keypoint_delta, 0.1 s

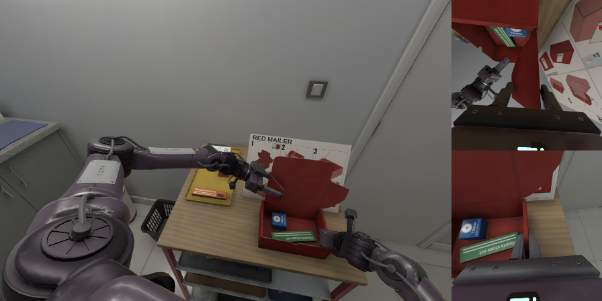R 362 644 337, 11 77 63, 98 0 -18, 9. L 190 535 462, 89 42 -16, 17 0 98, 58. Base. Head 40 38. Camera 1570, 0 62 79, 100 0 0

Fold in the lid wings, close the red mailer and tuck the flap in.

R500501500503500499495500501 L500500501493500460507500539 B500500500 E499500
